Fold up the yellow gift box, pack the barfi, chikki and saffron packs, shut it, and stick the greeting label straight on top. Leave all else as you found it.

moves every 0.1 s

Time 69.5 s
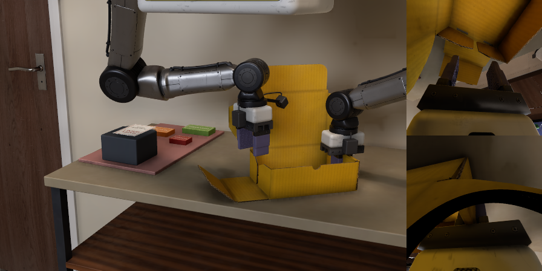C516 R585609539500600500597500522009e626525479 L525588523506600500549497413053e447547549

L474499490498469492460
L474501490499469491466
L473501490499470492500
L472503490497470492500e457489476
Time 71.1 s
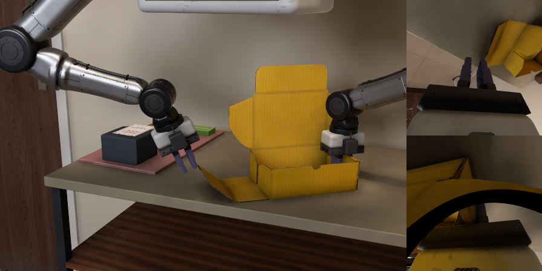C516 R585609539500600501597500522009e626525479 L488596516536593509590463521015e395525519

hold
hold
hold
L499501497
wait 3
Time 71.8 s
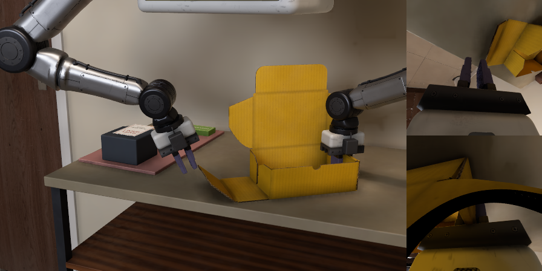C516 R585609539500600501597500522009e626525479 L488596515536593509590463521015e395526519

L504513499e506507501
L509525500
L512530501
L511527501
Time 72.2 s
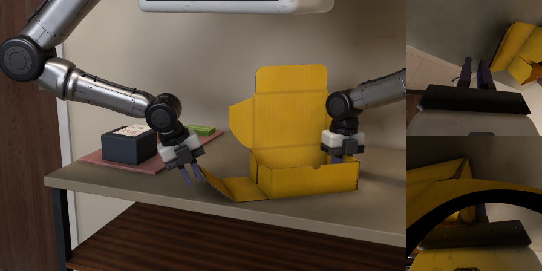C516 R585609539500600501597500522009e626525479 L492606516536593509590463521015e399530518

L511518502
L513507502499500500507
L518499504
L524497505500500500517
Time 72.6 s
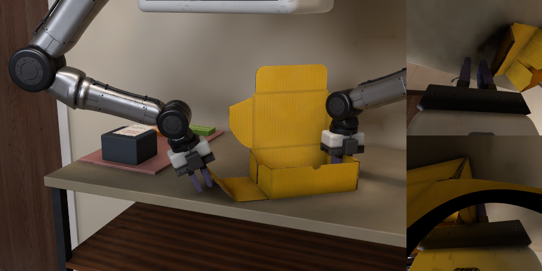C516 R585609539500600501597500522009e626525479 L499608518536593508590463521021e404536517

L525496505
L522494504500500500518
L516486503e510507506
L513478502500500500516e506504507
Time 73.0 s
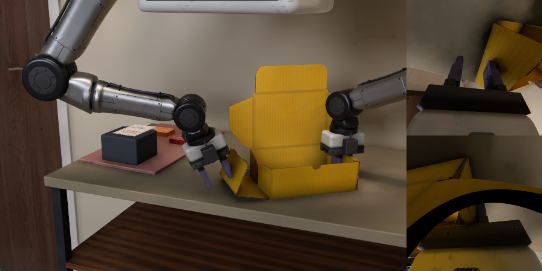C516 R585609539500600501597500522009e626525479 L507604520536593508591463521047e410541518

L513475502e506504505
L517475503500499499512e510507504
L523477505
L529480506500500500500
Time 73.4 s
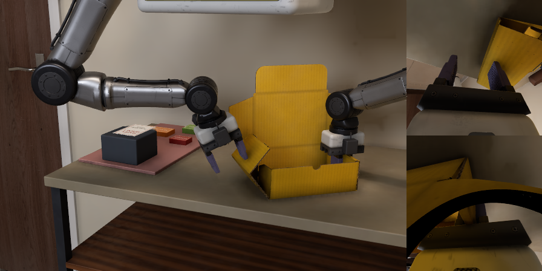C516 R585609539500600501597500522009e626525479 L514594521537593509590462521064e415543520

L533486507
L535493508500500500492
L532503507
L527511506500500500485
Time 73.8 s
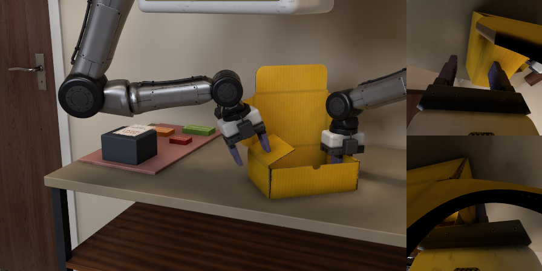C516 R585609539500600501597500522009e626525479 L528592525536593509590463521064e428551521

L522516504499500502500
L518517503499500504479
L513517502498500507500
L507516500497500510484e523506506
